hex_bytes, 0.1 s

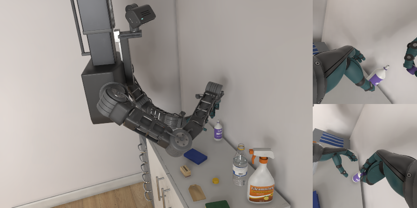R 240 761 1346, 0 100 -2, 22 2 98, 6, tips 15 34 124, 23 55 125, 6 55 125, -10 42 56. L 211 861 1413, 87 46 -20, -22 0 -98, 86, tips 15 3 124, 21 -97 126, 4 -98 125, -12 -98 122. Base. Camera 955, -4 44 90, 100 9 0

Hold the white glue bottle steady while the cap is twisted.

7F98708237FD800697FFF8008008008008008008008008008008008008008008008008008001B1800800800800800800800800800800800800800800800
